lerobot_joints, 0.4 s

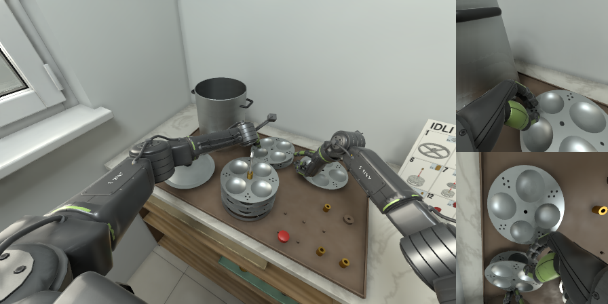R joints 67 8 -60 45 -112 66 -29, 680 -4 923, 49 76 -43, -23 -36 -90, 19, tips 15 30 125, 24 63 125, 6 64 126, -10 40 66, -21 39 60. L joints 68 23 -78 58 31 -52 106, 724 166 906, 35 -36 -86, -72 -69 -1, 12, tips 15 -33 124, 24 -60 125, 6 -60 125, -10 -40 66, -22 -39 59. Torso joints 467. Base. Camera 100 33 1441, 67 29 -68, 40 -92 0
{"right_j1.pos": 66.6, "right_j2.pos": 7.6, "right_j3.pos": -59.9, "right_j4.pos": 45.3, "right_j5.pos": -111.9, "right_j6.pos": 66.3, "right_j7.pos": -28.5, "right_grip.pos": 19, "right_thumb_x.pos": 15.2, "right_thumb_y.pos": 30.2, "right_thumb_z.pos": 124.6, "right_index_x.pos": 23.7, "right_index_y.pos": 63.5, "right_index_z.pos": 125.2, "right_middle_x.pos": 6.3, "right_middle_y.pos": 64.0, "right_middle_z.pos": 125.6, "right_ring_x.pos": -9.6, "right_ring_y.pos": 40.4, "right_ring_z.pos": 65.8, "right_little_x.pos": -21.5, "right_little_y.pos": 38.6, "right_little_z.pos": 59.9, "left_j1.pos": 67.8, "left_j2.pos": 22.8, "left_j3.pos": -78.1, "left_j4.pos": 58.4, "left_j5.pos": 30.6, "left_j6.pos": -52.3, "left_j7.pos": 105.6, "left_grip.pos": 13, "left_thumb_x.pos": 15.1, "left_thumb_y.pos": -33.3, "left_thumb_z.pos": 124.0, "left_index_x.pos": 23.7, "left_index_y.pos": -60.3, "left_index_z.pos": 125.3, "left_middle_x.pos": 6.0, "left_middle_y.pos": -60.4, "left_middle_z.pos": 125.2, "left_ring_x.pos": -9.9, "left_ring_y.pos": -40.1, "left_ring_z.pos": 65.8, "left_little_x.pos": -21.7, "left_little_y.pos": -39.4, "left_little_z.pos": 59.2, "t1.pos": 466.8, "forward.pos": 0.0, "left.pos": 0.0, "turn_left.pos": 0.0}

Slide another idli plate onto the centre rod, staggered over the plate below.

{"right_j1.pos": 68.9, "right_j2.pos": 0.4, "right_j3.pos": -59.7, "right_j4.pos": 32.7, "right_j5.pos": -111.2, "right_j6.pos": 63.2, "right_j7.pos": -33.0, "right_grip.pos": 8, "right_thumb_x.pos": 15.2, "right_thumb_y.pos": 36.2, "right_thumb_z.pos": 124.6, "right_index_x.pos": 23.7, "right_index_y.pos": 59.5, "right_index_z.pos": 125.2, "right_middle_x.pos": 6.3, "right_middle_y.pos": 58.0, "right_middle_z.pos": 125.6, "right_ring_x.pos": -9.6, "right_ring_y.pos": 40.4, "right_ring_z.pos": 65.9, "right_little_x.pos": -21.3, "right_little_y.pos": 38.6, "right_little_z.pos": 60.0, "left_j1.pos": 67.7, "left_j2.pos": 22.4, "left_j3.pos": -78.2, "left_j4.pos": 57.8, "left_j5.pos": 30.4, "left_j6.pos": -52.0, "left_j7.pos": 105.7, "left_grip.pos": 13, "left_thumb_x.pos": 14.6, "left_thumb_y.pos": -33.2, "left_thumb_z.pos": 124.4, "left_index_x.pos": 23.7, "left_index_y.pos": -60.5, "left_index_z.pos": 125.4, "left_middle_x.pos": 7.0, "left_middle_y.pos": -60.4, "left_middle_z.pos": 125.2, "left_ring_x.pos": -9.9, "left_ring_y.pos": -40.2, "left_ring_z.pos": 65.3, "left_little_x.pos": -21.5, "left_little_y.pos": -39.0, "left_little_z.pos": 59.2, "t1.pos": 466.7, "forward.pos": 0.1, "left.pos": 0.2, "turn_left.pos": 0.0}
